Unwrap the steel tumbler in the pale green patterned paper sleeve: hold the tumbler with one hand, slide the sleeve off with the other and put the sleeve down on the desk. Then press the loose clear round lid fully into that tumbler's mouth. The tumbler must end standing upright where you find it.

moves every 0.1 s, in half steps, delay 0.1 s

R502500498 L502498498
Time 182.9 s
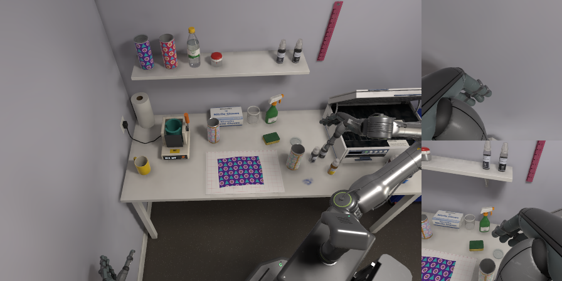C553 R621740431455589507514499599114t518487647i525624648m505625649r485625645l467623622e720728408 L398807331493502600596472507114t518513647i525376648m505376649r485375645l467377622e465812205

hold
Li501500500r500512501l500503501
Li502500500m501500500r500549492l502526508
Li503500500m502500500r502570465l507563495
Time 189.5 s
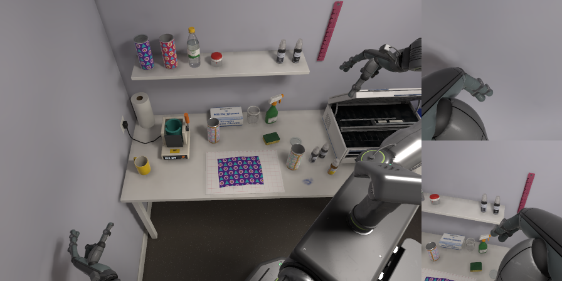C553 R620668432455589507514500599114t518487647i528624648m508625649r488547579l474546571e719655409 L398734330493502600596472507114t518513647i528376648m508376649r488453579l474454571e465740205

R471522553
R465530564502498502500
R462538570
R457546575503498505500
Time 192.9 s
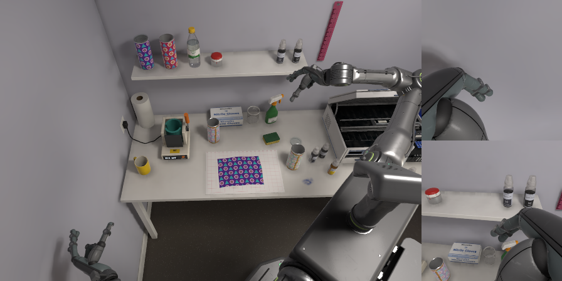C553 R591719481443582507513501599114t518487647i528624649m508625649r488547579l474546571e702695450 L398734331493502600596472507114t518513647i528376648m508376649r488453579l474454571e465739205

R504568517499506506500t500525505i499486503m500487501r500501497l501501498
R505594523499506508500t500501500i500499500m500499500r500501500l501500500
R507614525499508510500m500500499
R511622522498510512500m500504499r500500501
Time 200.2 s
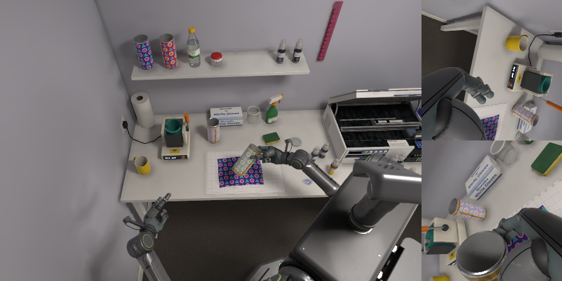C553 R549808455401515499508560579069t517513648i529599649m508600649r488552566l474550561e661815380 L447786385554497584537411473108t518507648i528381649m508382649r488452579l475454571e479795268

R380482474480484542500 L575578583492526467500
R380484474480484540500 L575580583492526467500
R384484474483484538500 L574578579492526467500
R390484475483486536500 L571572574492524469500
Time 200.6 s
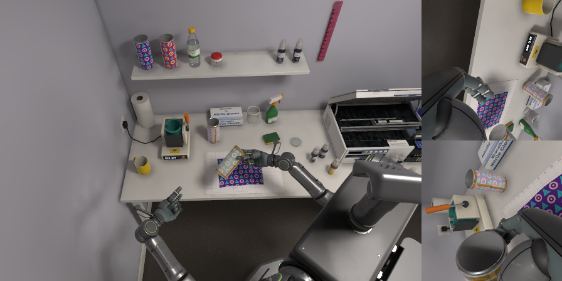C553 R529805450401490489485568572069t518513648i528599649m508600649r488552566l474550561e644817379 L460800400565487575513405473108t518507648i528381649m508382649r488452579l475454571e486799287

R410486480486488530500 L560560563491520475500
R433490485489490523500 L546544547492514483500
R461494491492494515500 L528526528495508489500
R483496494
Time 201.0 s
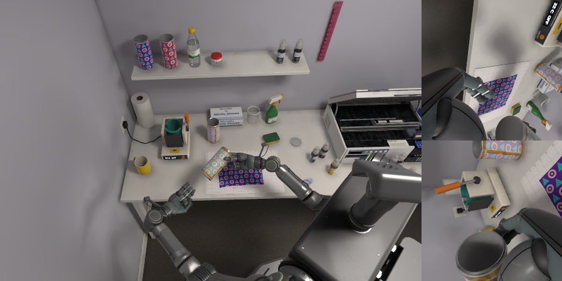C553 R512801446406471483467570564069t518513648i528599649m508600649r488552566l474550561e631817378 L471811411571478567493403476108t518507648i528381649m508382649r488452579l475454571e489797303

hold
hold
L502498498
hold
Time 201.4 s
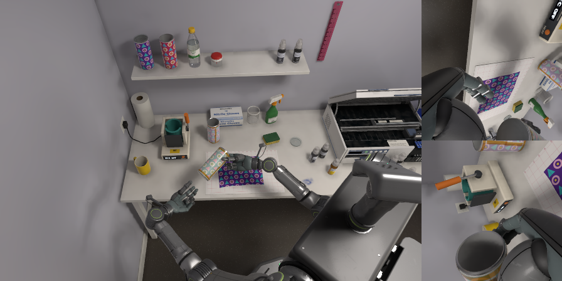C553 R510801446407468483464570562069t518513648i528599649m508600649r488552566l474550561e629816378 L473813413571477566491403477108t518507648i528381649m508382649r488452579l475454571e490796305

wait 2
L503496496
hold
L503496496
hold
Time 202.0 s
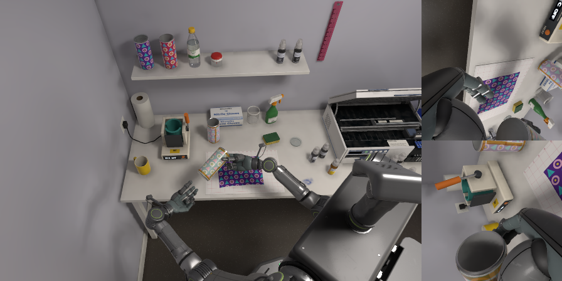C553 R510801446407468483464570562069t518513648i528599649m508600649r488552566l474550561e629816378 L473813413571478566491403477108t518507648i528381649m508382649r488452579l475454571e490796305

hold
L524490519t500496500i500504500m500504500
L545484538t500495500i500505500m500505500
L559478553502500498500t500495500i500505500m500505500
L560480551t500495500i500505500m500505500
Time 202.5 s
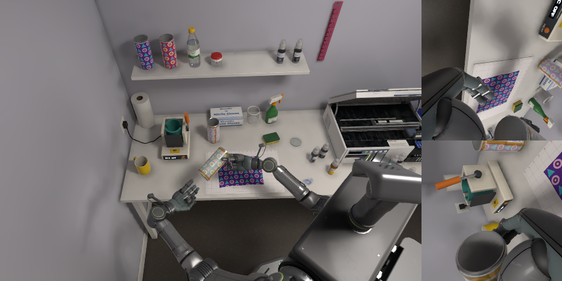C553 R510801446407468483464570562069t518513648i528599649m508600649r488552566l474550561e629816378 L476811415571477566491403477101t518504648i528385649m508385649r488452579l475454571e492797307

L552482545t500495500i500505500m500505500
L545484538500498500500t500495500i500505500m500505500
L534486529t500495500i500505500m500505500
L526490520t500495500i500505500m500505500
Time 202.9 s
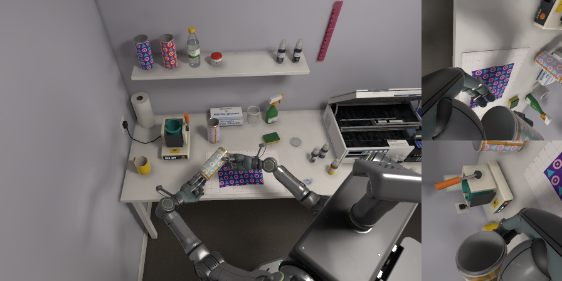C553 R510801446407468483464570562069t518513648i528599649m508600649r488552566l474550561e629816378 L485809424571476566490403476089t518498648i528391649m507391649r488452579l475454571e498798313

L515494510t500496500i500505500m500505500
Lt500496500i500505500m500505500
Rt505535494i498481498m499482497 Lt500496500i500505500m500505500
Lt500496500i500505500m500505500
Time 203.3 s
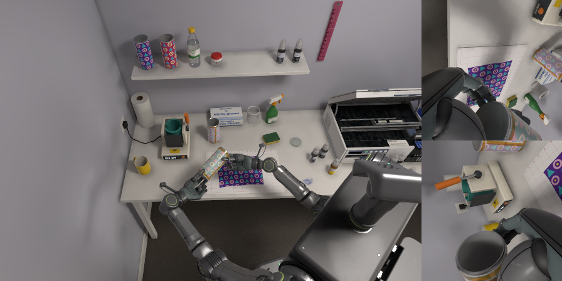C553 R510801446407468483464570562069t518513648i528599649m508600649r488552566l474550561e629816378 L488808427571477567490403476078t518493648i528397649m507397649r488452579l475454571e500798315

Lt500496500i500505500m500505500
Lt500501500i500505500m500501500
Lt500493500i500503500m500503500r500500499
Lt501474497i499511499m500511498r500500497l500499498
Lt503456491i499519497m500520495r500500496l500500497
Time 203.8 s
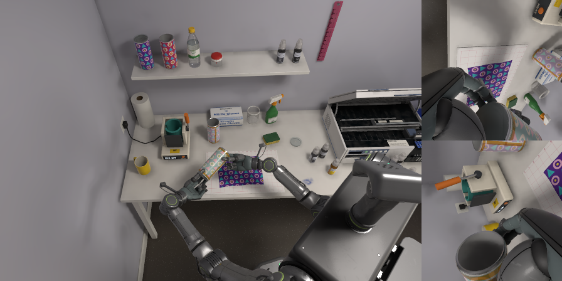C553 R510801446407468483464570562069t519513648i528599649m507599649r488552566l474550561e629816378 L488808427571477567490403476072t518491648i528403649m507401649r488452579l475454571e500798315

Lt503452489i498523497m499523494l501500497
Lt503451488i498526496m499526494r500500496l501499497
Rt502518499i499490500m500491499 Ll501499497
Rt499500500i500500501m500499500 Lr500500497l500499497
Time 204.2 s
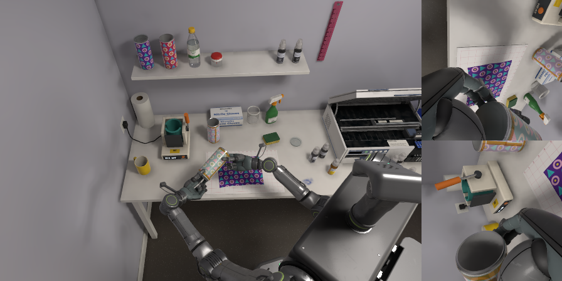C553 R510801446407468483464570562069t519513648i528599649m507599649r488552566l474550561e629816378 L488808427571477567490403476068t518488648i528403649m507402649r488453575l475453567e500798315

Rt500499500i500501500m500501500 Lt504451487m500525493r500499497l500500497
R500498498
Rt501500500i500500499m500501500 Lr500499497l500499497
Rt501499500i500501500
Rt501495500i500505500m500504500r500500501 L502496498r500499497l500499498
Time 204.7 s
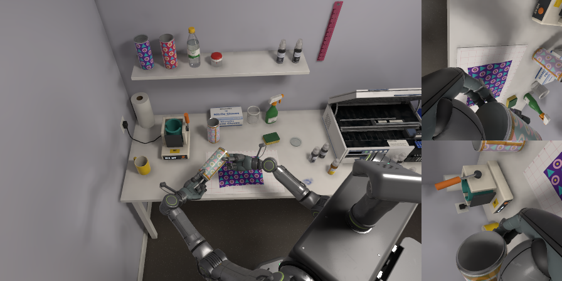C553 R510801446407467483464570562074t519510648i528602649m507602649r488552566l474550561e629816378 L488808427571477567490403476067t518488648i528404649m507402649r488452570l474452563e500798315

Rt500491499i500509500m500509500r500499502l500500503
Rt499491500i500509500m501512500r500497507l501497506
Rt499495500i500505500m501506500r500498504l501497507 Lr499498499l500499499
Ri500501500m501500500r500498507l501498504
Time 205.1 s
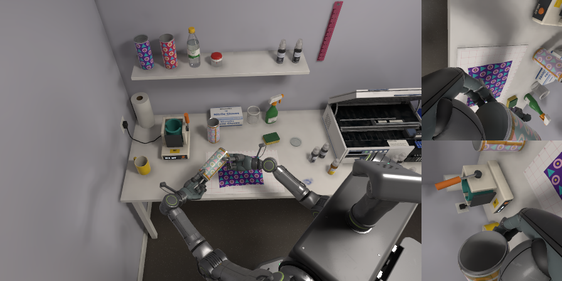C553 R510801446407467483464570562092t519501648i528611649m507612649r488549571l474548565e629816378 L488808427571477567491403477067t518488648i528404649m507402649r489451567l474451561e500798315

Ri500498500m500497500r500499506l500500503
Rt500501500
Rl500500502
Rr500500501
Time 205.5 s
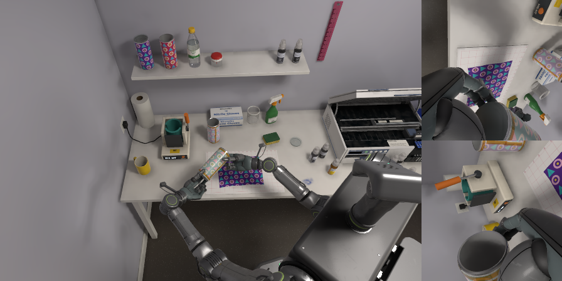C553 R510801446407467483464570562090t518502648i528610649m508610649r488548578l474547569e629816378 L488808427571477567491403477067t518488648i528404649m507402649r488449567l474450560e500798315

Rr500500501l501500501
R508496503502498498500l501500501
R517496510503494494500
R533494523505490491500l500499501
R550492535508484487500
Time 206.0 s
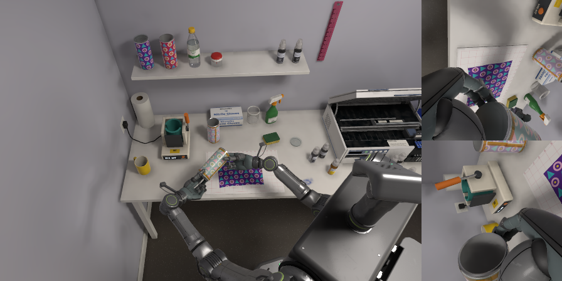C553 R511801447407469481464570562090t518502648i528610649m508610649r488548579l475547570e630816380 L488808427571477567491403477067t518488648i528404649m507402649r488449567l474450560e500798315

R559490542510482485500
R561490545510480483500
R551490537508484485500
R539492525508488489500
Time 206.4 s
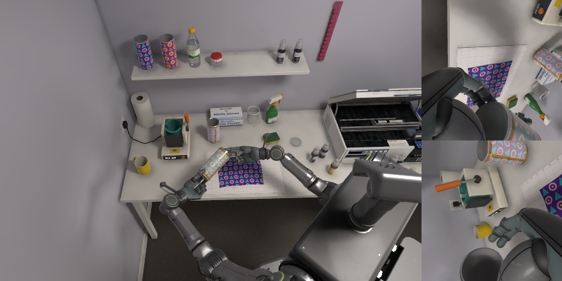C553 R521801454407479470464570562090t518502648i528610649m508610649r488548579l474546571e641814394 L488808427571477567491403477067t518488648i528404649m507402649r488449567l474450560e500798315

R524494513505492493500
hold
R504498501
hold
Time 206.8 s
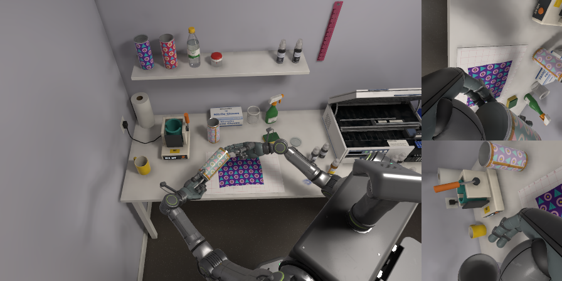C553 R525800456408484465464570562090t518502648i528610649m508610649r488548579l474546571e646811402 L488808427571477567491403477067t518488648i528404649m507402649r488449567l474450560e500798315

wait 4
R501496496
R501496494
hold
hold
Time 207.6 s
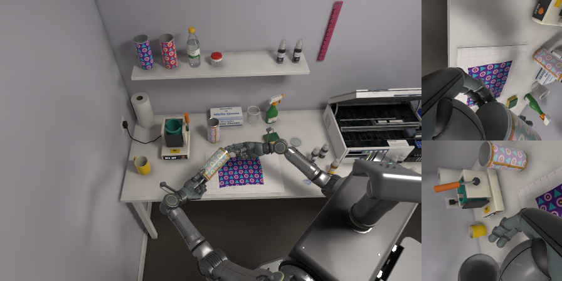C553 R525800456408484465464570562090t518502648i528610649m508610649r488548579l474546571e646811402 L488808427571477567491403477067t518488648i528404649m507402649r488449567l474450560e500798315

hold
R500496498500498498500t500502500i500499500m500498500
R498496500503496496500t500506500i500495500m500495500
R498494502505492495500t500509500i500492500m500491500
R497492504505490493500t500511500i500490500m500490500
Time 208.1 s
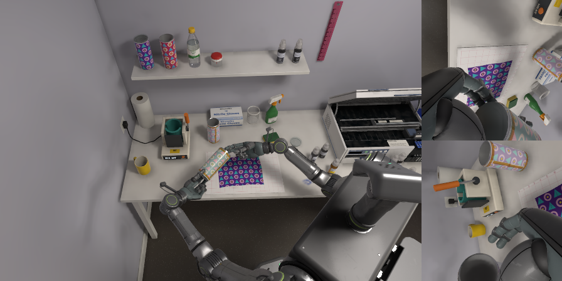C553 R524800456408485464464570562084t518505648i528607649m508607649r488548579l474546571e646810402 L488808427571477567491403477067t518488648i528404649m507402649r488449567l474450560e500798315

R499490506506486489500t500511500i500489500m500489500
R499490506508484487500t500511500i500489500m500489500
R499490508508482485500t500510500i500489500m500489500 Lt505451487
R497488506510482485500t500509500i500489500m500489500
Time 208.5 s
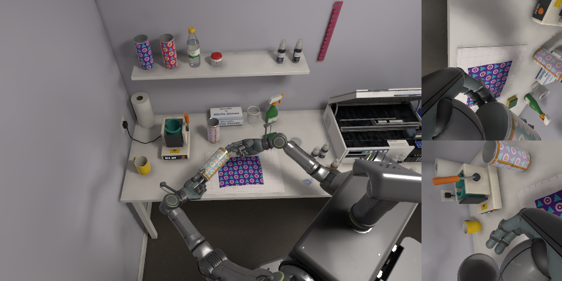C553 R524799457411493456464570562057t518518648i528593649m507593649r488548579l474546571e646808408 L488808427571477567491403477067t518488648i528404649m507402649r488449567l474450560e500798315

R497488508510482483500t500509500i500495500m500495500
R495488507510482483500t500502500i500495500m500495500
R495488507508480483500t500503500i500497500
R495486505508480483500t500503499
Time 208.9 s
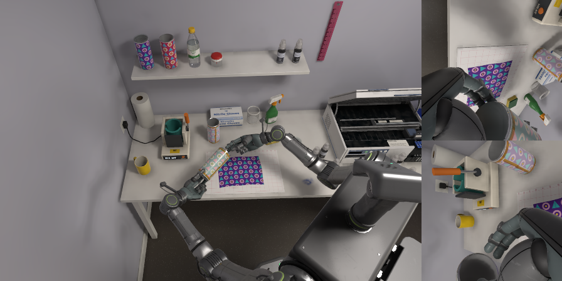C553 R524798459416504446464570562040t518526648i528585649m507585649r488548579l474546571e643804416 L488808427571477567491403477067t519488648i528403649m507402649r488449567l474450560e500798315

R495486505510480483500t501518496i499491498m500492497r500500497l501501498
R495488505510482485500t499501500i500499500m500499500r499500500l501500500
R495488505510482485500t500508499i500495499m500495499r500500499l501500499
R494490503508482485500t499492502i501504501m500504502r500500502l500500501
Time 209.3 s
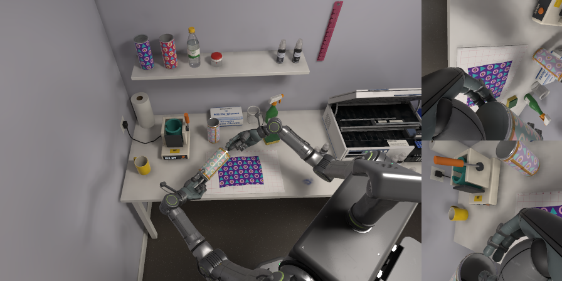C553 R523797460423514437463570561027t518535647i528579649m507580648r488548578l475547570e639800424 L488808427571477567491403477067t519488648i528403649m507402649r488449567l474450560e500798315

R488494496508486487500r500500501l500500501
R484496488505490491500
R480500481503494494500
R481500479i500501500
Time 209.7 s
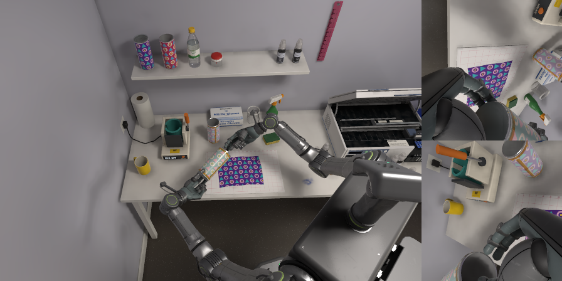C553 R521797459430522432463570561035t518530648i528582649m507583649r488548579l474546571e634797428 L488808427571477567491403477067t519488648i528403649m507402649r488449567l474450560e500798315

R482502481
R485504480
R483504479
R483504479
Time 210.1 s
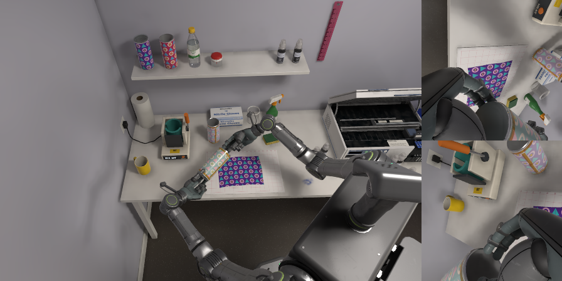C553 R518798456431523432463570561036t518529648i528583649m507583649r488548579l474546571e630798426 L488808427571477567491403477067t519488648i528403649m507402649r488449567l474450560e500798315

R483504479 L500496498502500498500
R481502477t500499500 L504494501t502451487
R485500480
hold
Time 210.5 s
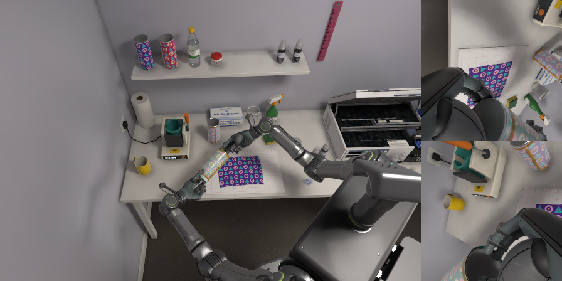C553 R516799454431523432464570561034t518530648i528582649m507581648r488548579l474546571e628799424 L487808426570477567491403477067t519488648i528403649m507402649r488449567l474450560e500798314

Rm500503501
Rt500498500
Rm500504501
Rt501497501
R502498498t501493501i500503500m500509502
R513494508t501488501i500507500m500513502
R528492520497502504500t501483500i500510500m500519501
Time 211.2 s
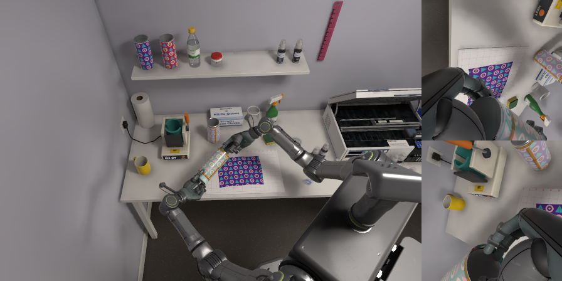C553 R515799454431523432464570561034t518530648i528583649m507581648r488548579l474546571e627799423 L487808426570477567491403477067t519488648i528403649m507402649r488449567l474450560e500798314

R542490530497506506500t500477500i500515500m500523501
R547498527495512509500t500474499i500518500m500526500
R537506507490518515500t499485500i500514500m500513500
R526516487487524520500t499494500i500510500m500504500
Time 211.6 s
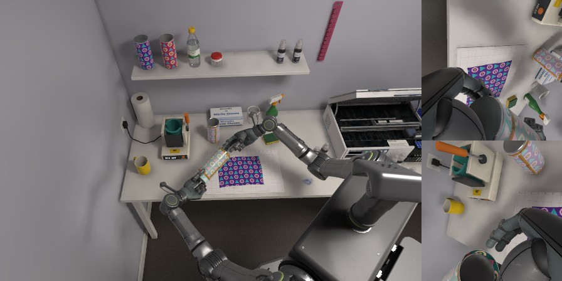C553 R521798458428520434464570561075t519509648i528598649m508605649r488548579l474546571e634798426 L488808427571477567490403476067t518488648i528404649m507402649r488449567l474450560e500798315

R517520478485528522500t499497500i500507500m500501500
R514520474485530524500t500498500i500506500m500502500
R514520474485530524500m500502500
R516522474485530522500
